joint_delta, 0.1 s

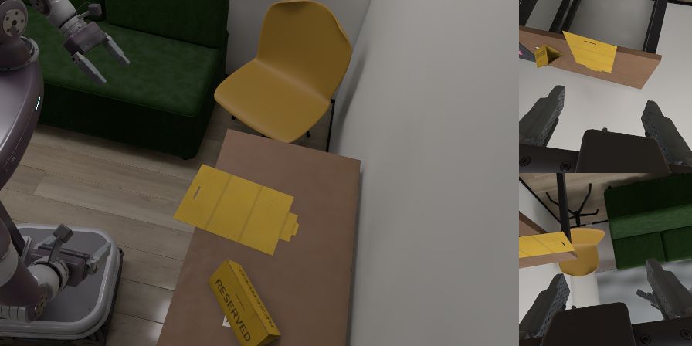R joints 46 49 5 126 55 52 0, 304 -234 177, 14 78 -61, -98 18 0, 94. L joints 65 0 52 134 91 52 2, 279 240 235, 70 -38 -61, 38 91 -14, 94. Torso joints 771. Base. Camera 570 -682 1083, 9 60 -80, 99 1 13

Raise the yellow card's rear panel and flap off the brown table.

R499500500500500500501500 L498501500499501500501500 B550519483
